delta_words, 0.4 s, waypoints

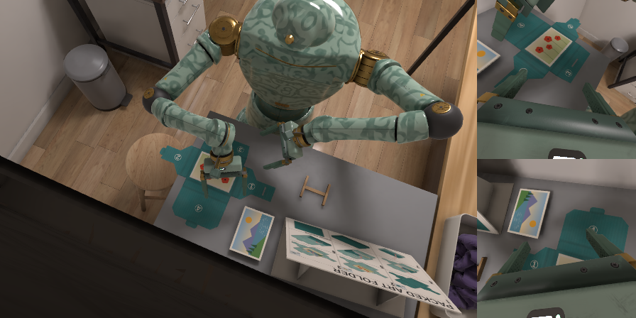R -30 982 246, 6 79 -60, -100 2 -7, 110. L 102 977 389, -76 65 -6, -8 1 100, 110. Base. Camera 1075, 1 94 34, 100 -1 0

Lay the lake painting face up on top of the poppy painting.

R right 68 down 4 near 70 tipnear 1 cw 18 tipleft 1 L right 37 up 16 near 21 ccw 8 tipleft 1 B500500500
